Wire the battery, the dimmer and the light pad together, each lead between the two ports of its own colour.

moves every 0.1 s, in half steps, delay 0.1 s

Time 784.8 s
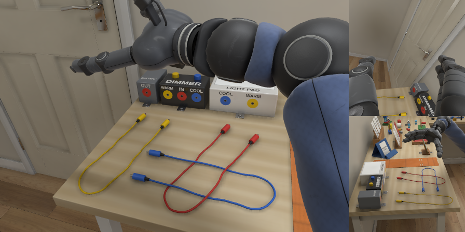C533 R472535378428507569562461568153t500408677i515590678m485590678e547603241

R497498500
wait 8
R497500500500498497500t500501500i500499500m500499500
R502512507499492489500t500509500i500491500m500491500
R509524515500486480500t500512500i500488500m500488500
R512528520500482474500t500511499i500489499m500489499
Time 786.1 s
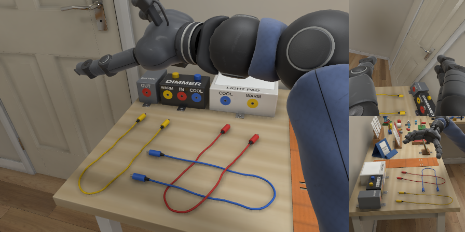C533 R472537379426511566557458571148t500414677i515584679m485584679e549601242

R512528520498480470500t500508499i500490499m500490499
R511524519499478469500t500507500i500489500m500489500
R509522517499478469500t500506500i500488500m500488500e562416548
R509520517499478469500t500506500i500488500m500488500e571400543
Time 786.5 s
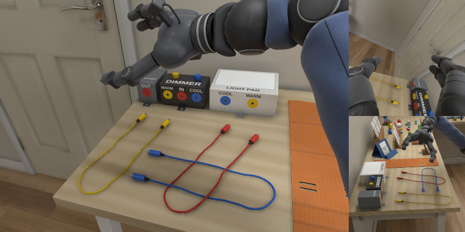C533 R475543383420527554535448578123t500425677i515570678m485570678e559589251

R509518517499480469500t500507500i500488500m500488500e569392541
R508518516498480470500t500508500i500488500m500488500e561392542
R508518516498478470500t500508500i500488500m500488500e551392545
R508516516499478469500t500509500i500488499m500488499e542394548
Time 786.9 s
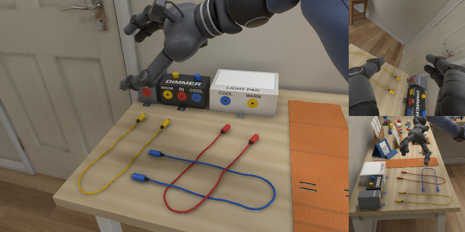C533 R478549387421545541510443582100t500434677i515556678m485556678e573567261

R508516516499480469500t500509500i500488493m500488493e535392550
R506516515498480470500t500510500i500488488m500488488e526396551
R507516513498480470500t500510500i500487484m500487484e518398552
R506516515499480469500t500510498i500489488m500489488e511396554
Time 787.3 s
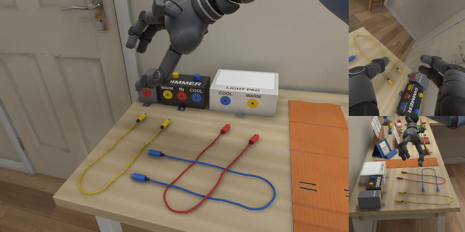C533 R480554390427562529484444582072t500445677i515539669m485539669e580544272

R506516515499480469500t500512492i500490494m500490494e505396555
R505518514499478469500t500512486i500491498m500491498e499398553
R505518514499478469500t500512484i500494499m500494499e491400557
R506516515499480469500t500511489i500495500m500495500e487402553
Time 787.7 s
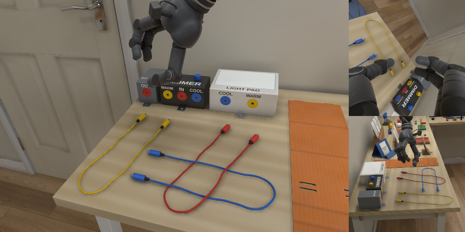C533 R482558393439577517460451577044t500460666i515527660m485527660e582522283

R505518514499480469500t500508495i500495500m500495500e481402554
R505520514499480469500t500507499e474406556
R505522514499480469500t500505500e470408555
R505522514499480469500t500505500e467412553
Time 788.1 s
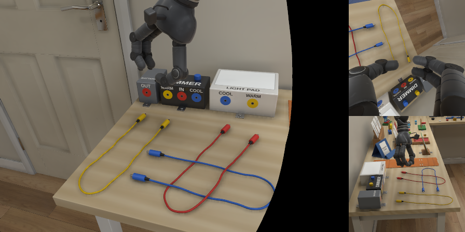C533 R484564396456589509438463570029t500471658i515522660m485522660e577501295

R503524512501480470500e457416552
R503524512499480472500t500507497i500495498m500495498e458424548
R504524511500482474500t500501500i500499500m500499500e456428544
R503524510498484476500t500506498i500495498m500495498e456432540
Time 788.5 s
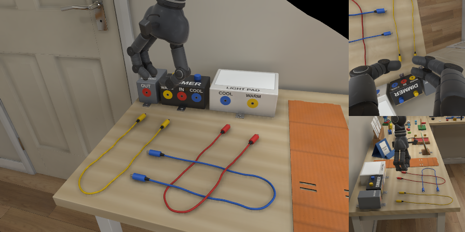C533 R486570399475597503422478559020t500477657i515519659m485519659e569482306

R501522508500486477500t500500502i500502501m500502501e452436539
R501522508500488480500t500500501e453440534
R501522506501488483500e455450531
R501520506499490484500e461462528
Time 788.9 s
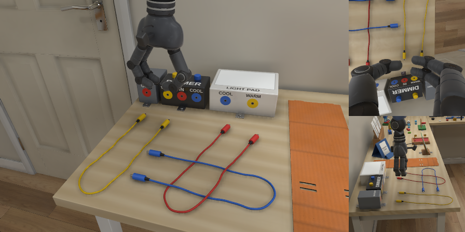C533 R488576401490599500414491550020t500478658i515520660m485520660e559468314

R501520506500490487500i500501500m500501500e465476526
R501518506500492490500e474490520
R500518503501496493500e482502516
R500518503501498496500
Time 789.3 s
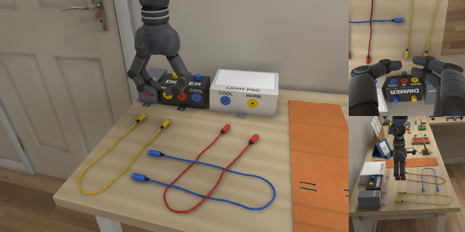C533 R489581403498600500411499545021t500477658i515521660m485521660e551461320

R500516503
R500516503
R499514502
R499512502
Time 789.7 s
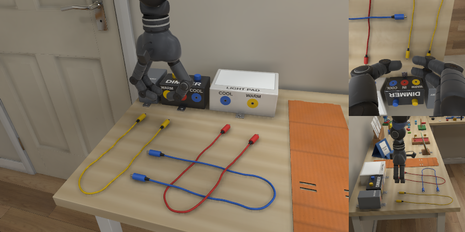C533 R489585403500600500410500544021t500477658i515521660m485521660e550463321

R499508502
R499504502
R497500500
hold
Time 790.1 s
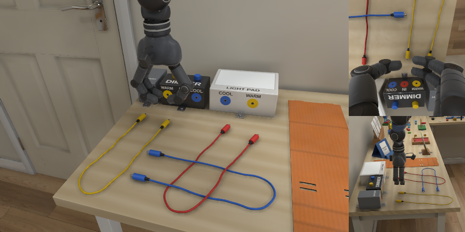C533 R490587404500600500410500544021t500477658i515521660m485521660e550465322

hold
hold
R498498499
hold
R497496498
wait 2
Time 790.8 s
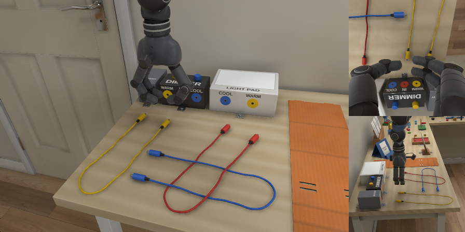C533 R490587404500600500410500544021t500477658i515521660m485521660e550465321

hold
R492516497
R491536493
R490552490
R489558489e496536512
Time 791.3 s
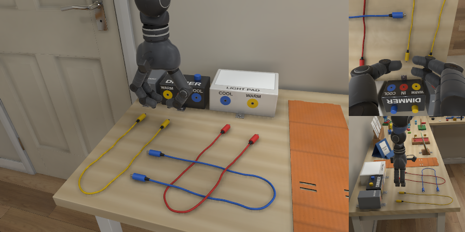C533 R489590403500600500410500544021t500477658i515521660m485521660e550467322

R489554491
R492544494
R496532495
R497520498
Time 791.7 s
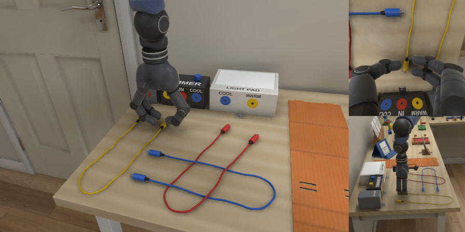C533 R487603401500600500410500544021t500477658i515521660m485521660e550474324

R498510499
R497502500
R497498500
hold
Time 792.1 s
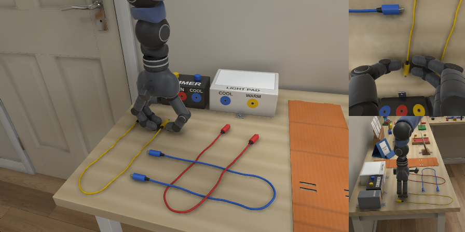C533 R487606401500600500410500544021t500477658i515521660m485521660e550477325

hold
R498500499
R498502499
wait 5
R497500500
R497502500
Rt500500501m500501501
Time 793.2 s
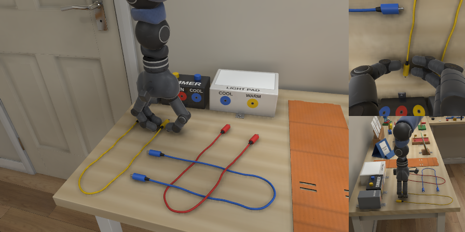C533 R487607401500600500410500544021t500477658i515521660m485521660e550477325

R497504498
hold
hold
Ri500501501
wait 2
R497500500
R498498503
R499498504m500501501
hold
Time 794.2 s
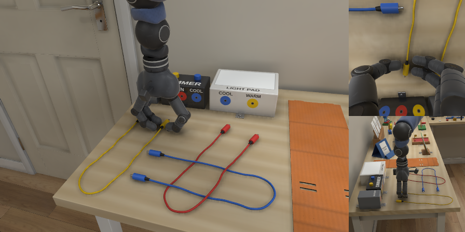C533 R487606402500600500410500544022t500477659i515521660m485521660e550477325

R499500502
R497502500
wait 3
Rt500505500i500495500m500495500
hold
Ri500495500m500495500
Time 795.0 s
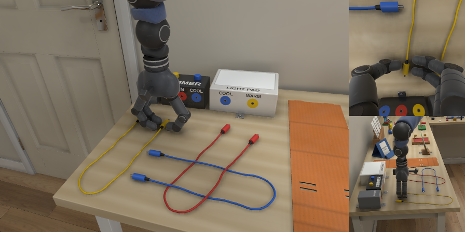C533 R487606402500600500410500544020t500478659i515521660m485521660e549477325

Rt500503500i500495500m500495500
Rt500503500i500495500m500495500
Ri500495500m500495500
Rt500498500i500495500m500501500
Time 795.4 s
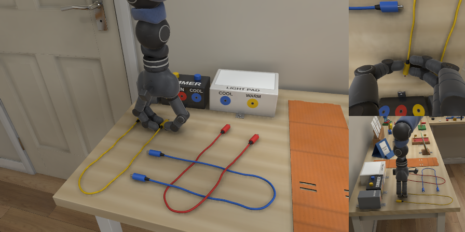C533 R487606402500600500410500544009t500483658i515514660m485515660e549477325

Rt500502499i500498499m500498499
Rt500509495i500493496m500493496
Rt500515492i500489494m500488494
R500494500t500516491i500488493m500486493
